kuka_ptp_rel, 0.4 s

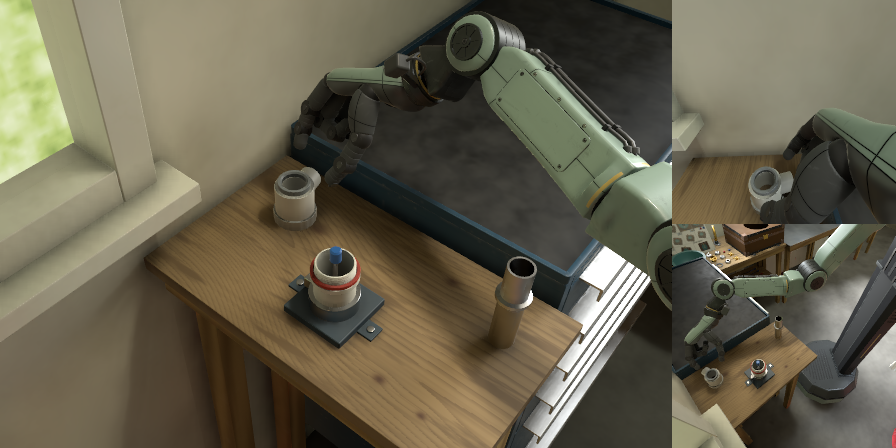R joints -14 34 65 32 -63 5, 739 324 101, -17 54 -82, 96 28 -2, 43, tips 20 14 149, 19 99 150, 8 52 90, -14 48 80. Torso joints 783. Camera 13 497 723, 68 -19 -71, -25 -97 2

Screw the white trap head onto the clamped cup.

PTP_REL {A1 1.15, A2 2.51, A3 -5.83, A4 4.46, A5 1.36, A6 -5.59}
GRIP(42.8)
